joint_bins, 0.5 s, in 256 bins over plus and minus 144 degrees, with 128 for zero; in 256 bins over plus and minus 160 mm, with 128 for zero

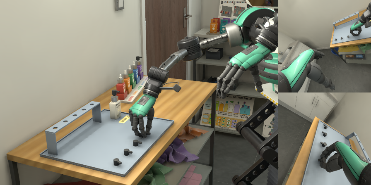R joints 81 16 -84 74 59 -53 25, 597 67 24, 0 0 -100, 78 62 0, 13, tips 15 32 125, 24 58 126, 7 62 125, -10 40 66, -21 39 60. L joints 2 69 47 133 80 -101 28, 370 364 274, 0 0 -100, -100 0 0, 96, tips 15 12 123, 21 -106 124, 4 -106 125, -13 -107 122, -28 -104 102. Torso joints 230. Base. Camera 797 1288 636, -14 -93 -34, -99 16 -3

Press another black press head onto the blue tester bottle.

130 132 130 133 130 125 127 0 129 134 126 127 125 127 127 125 127 128 128 124 129 128 124 128 128 128 128 128 128 128 255 128 128 128 128 128 128 128 128 128 128 128 128 128 128 128 128 128 128 128
